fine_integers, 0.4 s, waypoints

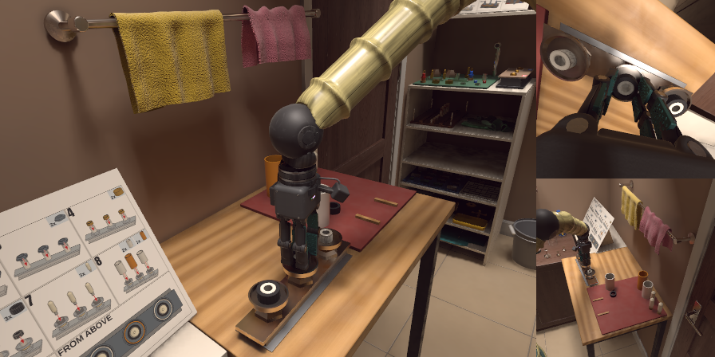R 700 80 922, 0 0 -100, -5 100 0, 36. Camera 444 556 1315, 50 -76 -41, -85 -53 -6
69984,7953,92209,728,-31365,-39,3574

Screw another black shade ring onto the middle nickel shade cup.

69830,7909,92173,-13878,-28157,50,2582
